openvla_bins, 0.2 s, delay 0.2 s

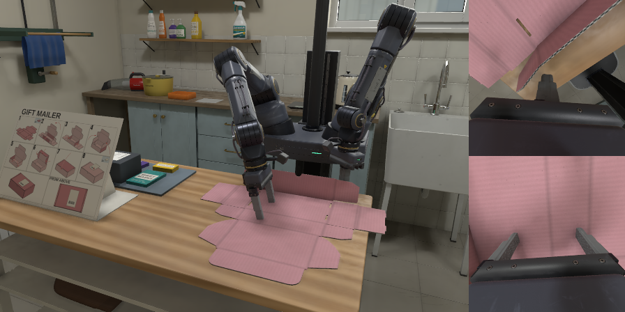R 93 151 1072, 23 95 22, -37 29 -88, 108. L 355 96 1176, -2 95 30, -39 -28 88, 0. Base. Camera 498, 1 -95 -32

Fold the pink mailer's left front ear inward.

128 128 128 128 128 128 255 123 130 105 128 128 128 0 128 128 128
